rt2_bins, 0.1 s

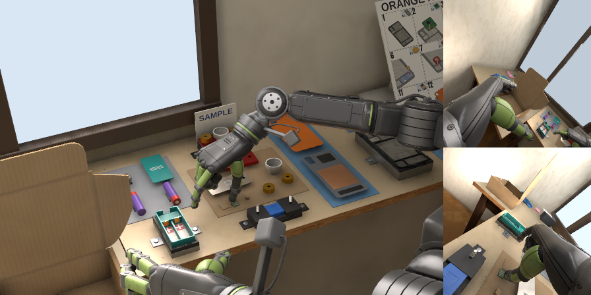R 593 76 27, 4 27 -96, 17 95 27, 51, tips 14 1 124, 15 92 125, 7 43 74, -10 40 66, -22 39 59. L 276 405 289, 76 -53 -38, -60 -79 -9, 96, tips 15 12 123, 21 -106 124, 4 -106 125, -13 -107 122, -28 -104 102. Base. Camera -271 795 900, 63 -54 -56, -67 -74 -4

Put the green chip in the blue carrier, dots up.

0 125 128 128 128 128 128 119 128 128 128 128 128 128 128 128 128 128 128 128 128 128 128 128 128 128 128 128 128 0 128 128 128 128 128 128 128 128 128 128 128 128 128 128 128 128 128 128
